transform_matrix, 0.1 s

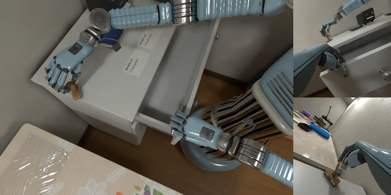R 703 -348 915, 29 17 -94, 82 47 34, 27, tips 17 67 127, 25 110 127, 6 111 127, -11 111 122, -27 113 106. L 355 -92 813, -9 -33 -94, -70 70 -18, 19, tips 16 -72 127, 25 -107 127, 6 -107 127, -11 -108 122, -28 -110 106. Camera 560 16 1446, -15 -37 -92, -92 38 0
right matrix: -0.499 0.815 0.295 0.703 0.867 0.467 0.174 -0.348 0.004 0.342 -0.940 0.915; gripper: 0.027; thumb: 0.017 0.067 0.127; index: 0.025 0.110 0.127; middle: 0.006 0.111 0.127; ring: -0.011 0.111 0.122; little: -0.027 0.113 0.106
left matrix: -0.711 -0.697 -0.087 0.355 -0.641 0.695 -0.325 -0.092 0.288 -0.175 -0.942 0.813; gripper: 0.019; thumb: 0.016 -0.072 0.127; index: 0.025 -0.107 0.127; middle: 0.006 -0.107 0.127; ring: -0.011 -0.108 0.122; little: -0.028 -0.110 0.106

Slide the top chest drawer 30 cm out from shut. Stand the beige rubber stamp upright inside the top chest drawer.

right matrix: -0.499 0.815 0.295 0.703 0.867 0.467 0.174 -0.349 0.004 0.342 -0.940 0.915; gripper: 0.010; thumb: 0.016 0.069 0.129; index: 0.025 0.109 0.127; middle: 0.006 0.112 0.127; ring: -0.011 0.106 0.122; little: -0.027 0.108 0.106
left matrix: -0.712 -0.697 -0.087 0.355 -0.641 0.695 -0.326 -0.092 0.288 -0.176 -0.941 0.813; gripper: 0.015; thumb: 0.016 -0.070 0.128; index: 0.025 -0.102 0.127; middle: 0.006 -0.102 0.127; ring: -0.011 -0.103 0.122; little: -0.028 -0.105 0.106
